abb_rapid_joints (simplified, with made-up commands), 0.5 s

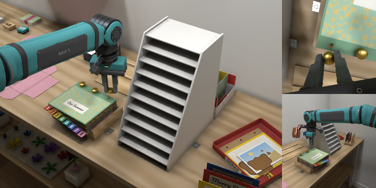R joints 11 19 81 0 80 -28, 837 -145 111, 0 0 -100, -30 95 0, 20. Base. Camera -3 -709 884, 69 37 -62, 46 -89 -2
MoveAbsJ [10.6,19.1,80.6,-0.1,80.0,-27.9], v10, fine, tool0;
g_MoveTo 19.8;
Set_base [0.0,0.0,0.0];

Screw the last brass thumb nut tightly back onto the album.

MoveAbsJ [10.6,17.7,84.0,-0.1,78.0,-16.8], v50, fine, tool0;
g_MoveTo 0.4;
Set_base [-0.1,0.0,0.0];
